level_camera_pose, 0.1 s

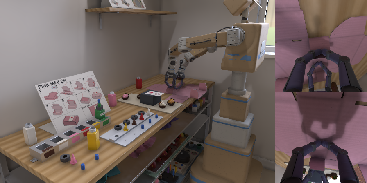R 336 562 1808, -29 92 -26, 84 11 -53, 0, tips 0 -8 144, 0 6 143. L 267 521 1721, 0 97 25, -83 -14 54, 0, tips 0 9 144, 0 -5 144. Base. Camera 578, 0 31 95, 100 1 0
R584640702471592474584511447000t500500500i500500500 L567630680500597525417486554000t500500500i500500500 B500500500

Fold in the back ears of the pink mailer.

R585642702472592474584510446008t500497502i500506503 L569636684503596528417486554008t500504502i500493503
